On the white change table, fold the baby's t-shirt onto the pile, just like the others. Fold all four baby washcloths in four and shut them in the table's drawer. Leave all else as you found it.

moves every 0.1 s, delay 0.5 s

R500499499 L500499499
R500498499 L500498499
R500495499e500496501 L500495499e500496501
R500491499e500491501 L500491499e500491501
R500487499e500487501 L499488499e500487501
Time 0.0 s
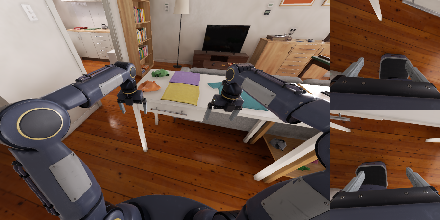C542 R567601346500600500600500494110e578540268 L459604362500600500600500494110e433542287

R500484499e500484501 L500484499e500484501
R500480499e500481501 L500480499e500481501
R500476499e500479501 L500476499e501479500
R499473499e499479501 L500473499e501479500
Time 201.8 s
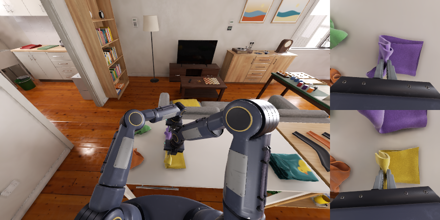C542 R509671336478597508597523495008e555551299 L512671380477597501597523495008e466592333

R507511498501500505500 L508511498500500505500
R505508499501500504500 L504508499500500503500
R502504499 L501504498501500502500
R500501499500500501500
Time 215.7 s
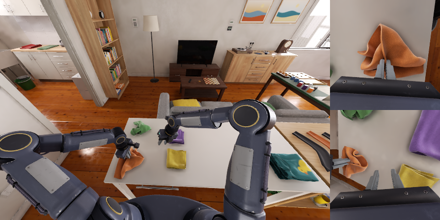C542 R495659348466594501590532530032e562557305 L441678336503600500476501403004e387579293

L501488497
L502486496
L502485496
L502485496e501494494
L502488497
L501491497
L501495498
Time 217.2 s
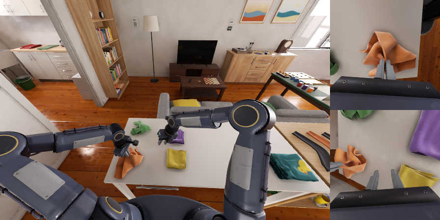C542 R495659348466594501590532530032e562557305 L442668334503600500476501403004e388573288

R491499501500501499500 L501499499501500499500
R480500503499501498496 L501499499502500497500
R470501504498501497500 L500499499504500495500
R464503505498502497493 L500499499505500494500
R463504505498503497500 L500499499506500494500
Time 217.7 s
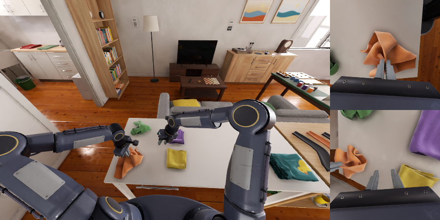C542 R495659348466594501590532530032e562557305 L442668334503600500476501403004e388573288

R465504504498502497493 L501499499506499494500
R467505503498502497500 L501499499506499493500
R468507502498502497500 L501499499506500493500
R470508501497502497500e471519508 L501499499506500493500
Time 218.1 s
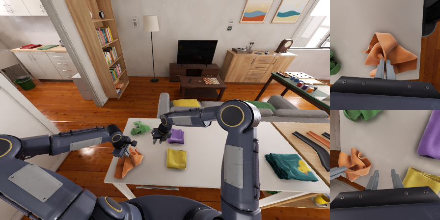C542 R481661350470595499592529526025e551560309 L442668334511599506476509403004e386573283

R472509501498502497500e473520507 L501499499506500494500
R473515500499502498500 L501499499507500493500
R475519499500501500497 L501499499509499491500
R480520499 L501499499508499492500
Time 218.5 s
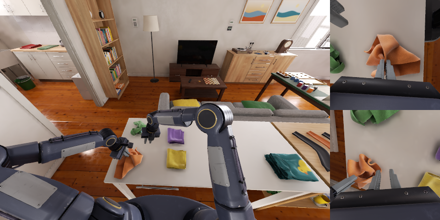C542 R468663352475597496594526523023e536566313 L442668334519597514477518404004e383573276

R487517498 L501499499506500494500
R494510499
hold
hold
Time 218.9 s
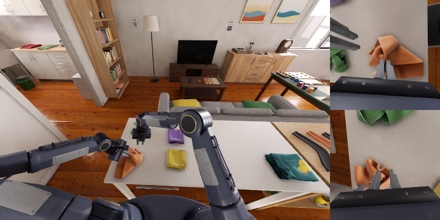C542 R454671353478597494595523520023e525575315 L442668334532592525481532407004e380575268

hold
hold
hold
R501502498
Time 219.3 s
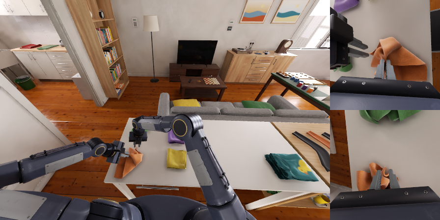C542 R451675352477597495595523520020e521579316 L442668334535589528482536408004e378578265

R500505498
R499509498
R498512498
R498513498
R498512498
R499510498
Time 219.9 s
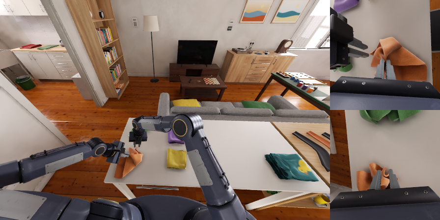C542 R451675352477597495595523520020e521579316 L442668334535589528482536408004e378578265

R499507499
R500503499
hold
hold
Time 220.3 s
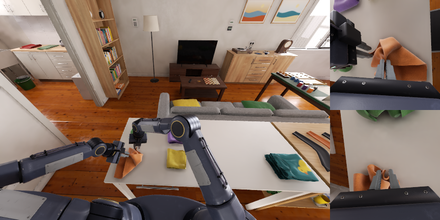C542 R450681352477597495595523520020e519582317 L442668334535589528482536408004e378578265

hold
R501499499500500500480
hold
hold
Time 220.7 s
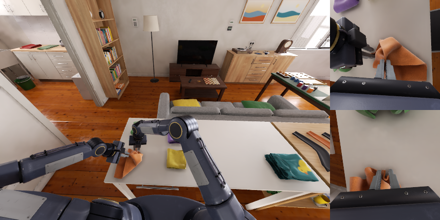C542 R450684352477597495595523520020e518584318 L442668334535589528482536408004e378578265

hold
hold
hold
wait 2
L498496500499499501509
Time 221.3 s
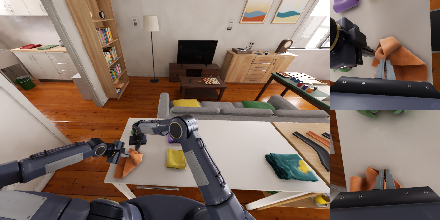C542 R450684352477597495595523520002e518584318 L442668334535589528482536408004e378578265

L495492501496498501500
L494490501495497501500
L495491501496497501500
L497494500497498501509
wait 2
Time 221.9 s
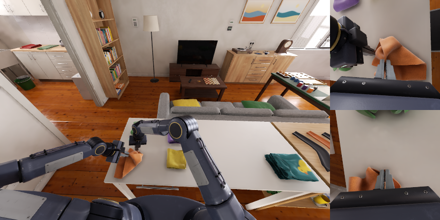C542 R450684352477597495595523520002e518584318 L441667334534591526483533407004e378577265

hold
hold
hold
hold
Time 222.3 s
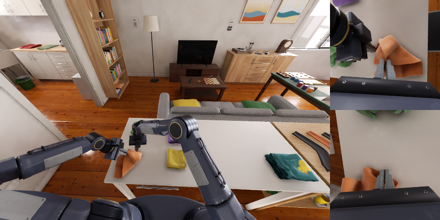C542 R450684352477597495595523520002e518584318 L439664335532592522486528405006e379575265

R502497499499504500500 L500497500499500500500
R503494499499508500500 L500495500499499501500
R505492499499512500500 L499493500498499502500
R506490499498515500500 L499492501497499502500
R506489499498516500500 L498492502497499501500
R506488499498517500500 L498492501497498501500e500500502
R507489498498516500500 L498491501497498502500
R507489498497516500500 L499492501497499502500
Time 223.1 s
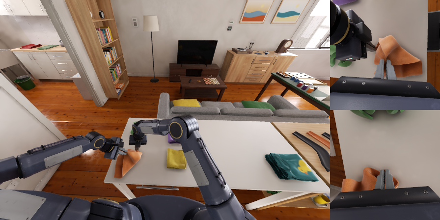C542 R451682352477597496597523509002e518581316 L439663335530593521486526404006e380574265

R507488499497516499500 L499492501498499501500
R506488499498516499500 L498492501498499501500
R506488498498516500500 L498493501497499502500
R506487498498517500500 L499493502497498502500
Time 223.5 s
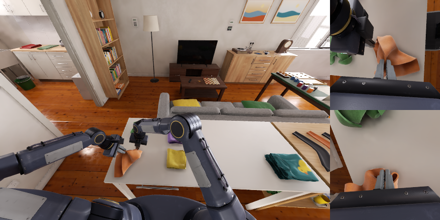C542 R453678352477597498596523487002e519575313 L437660336529594518488522403006e381573266

R508488498497517499500 L500493502497498501500
R507487498497516500500 L499493501497499501500
R507487497496516500500 L499493501497499501500
R506487497496516500500 L499493501498499501500
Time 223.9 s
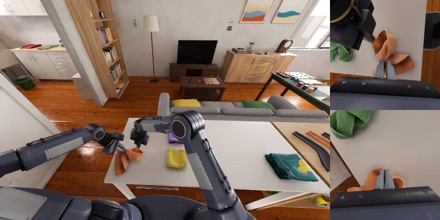C542 R456672351477597501589522461002e519570310 L436657337526596514489517402006e382571268

R507487496497516500500 L499494501498499501500
R507486495497516500500 L499494501497499501500
R507486495496516500500 L500494501497499501500
R506486495496516500500 L500494501497499500500
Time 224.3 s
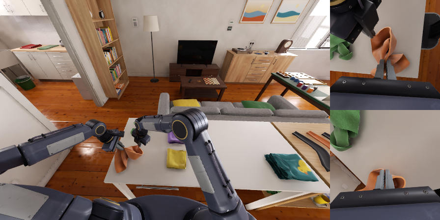C542 R458668351477597502579519441002e520565306 L436654338524596510490513401006e383570270

R506486495496516499500 L500494501497499500500
R507486494497516500500 L499494501498499501500
R507486494497516500500 L499494501498499501500
R507485494496516500500 L500494501497500501500
